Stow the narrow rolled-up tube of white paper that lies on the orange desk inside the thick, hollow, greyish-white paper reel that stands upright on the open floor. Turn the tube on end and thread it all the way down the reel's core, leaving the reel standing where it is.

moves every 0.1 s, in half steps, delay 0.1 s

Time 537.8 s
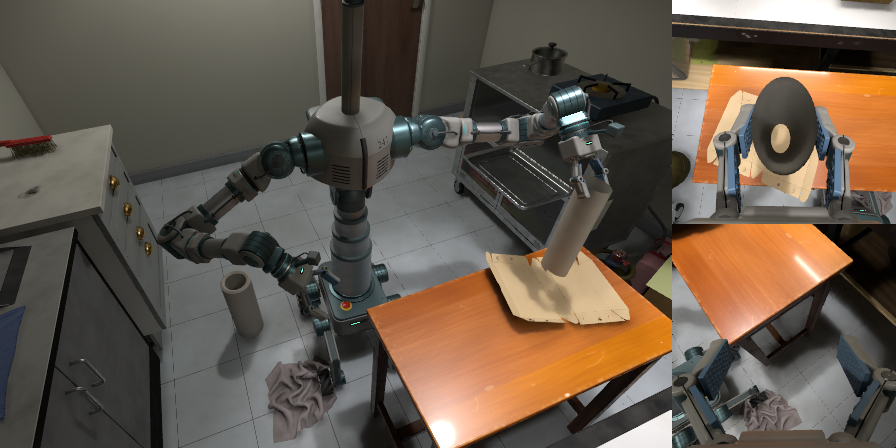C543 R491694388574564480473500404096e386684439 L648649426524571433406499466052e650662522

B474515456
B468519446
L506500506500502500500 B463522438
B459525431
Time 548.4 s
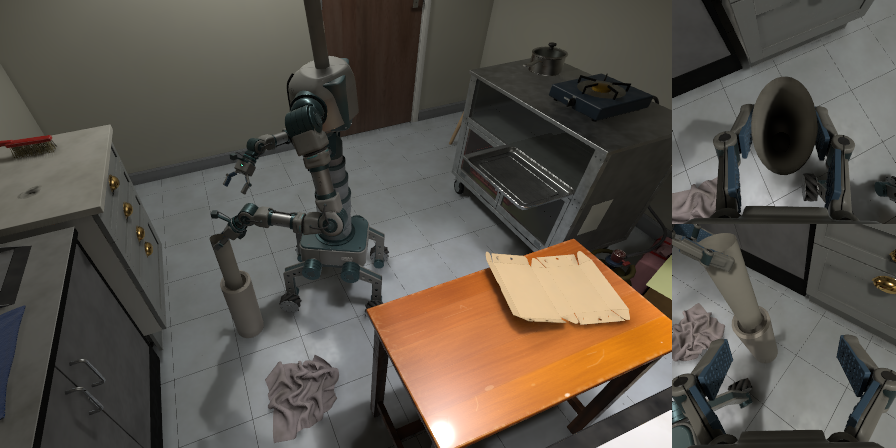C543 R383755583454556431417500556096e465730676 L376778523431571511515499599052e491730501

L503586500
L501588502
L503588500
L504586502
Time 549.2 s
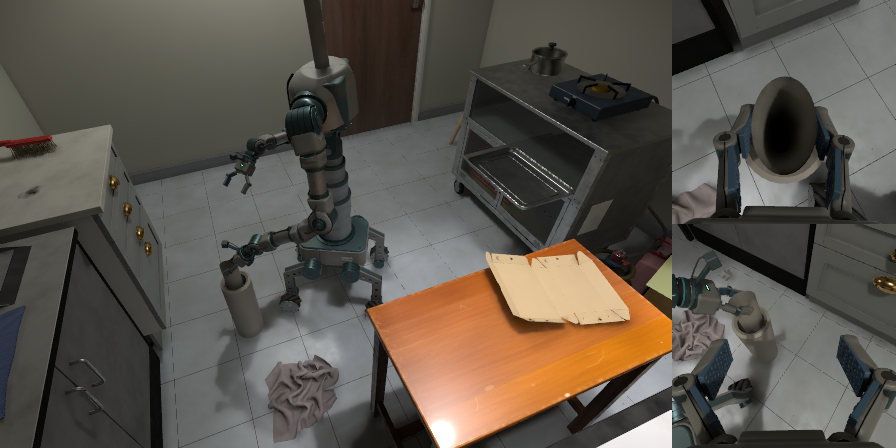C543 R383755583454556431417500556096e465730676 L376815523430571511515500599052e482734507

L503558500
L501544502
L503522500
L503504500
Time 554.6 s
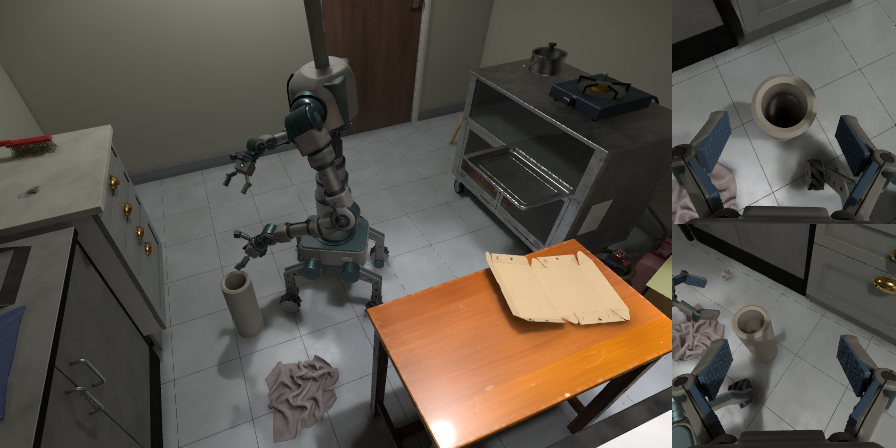C543 R383755583454556431417500556096e465730676 L392797521431571511515500599096e503727504

L501498502
hold
hold
hold
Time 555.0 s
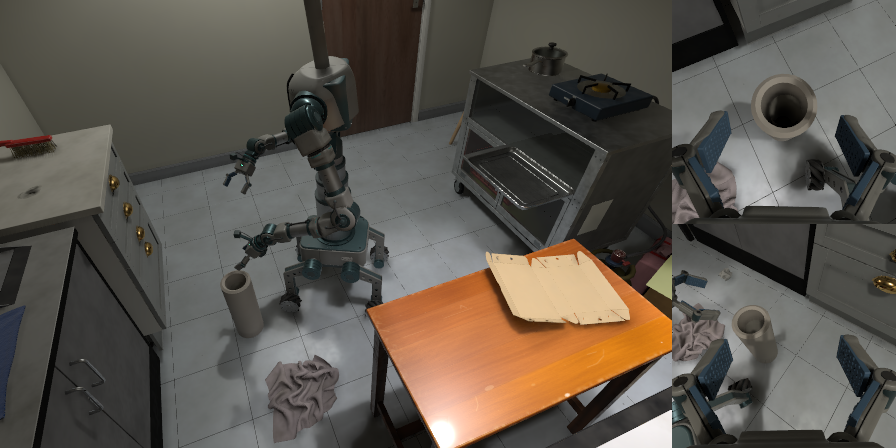C543 R383755583454556431417500556096e465730676 L392797521431571511515500599096e503727504

done
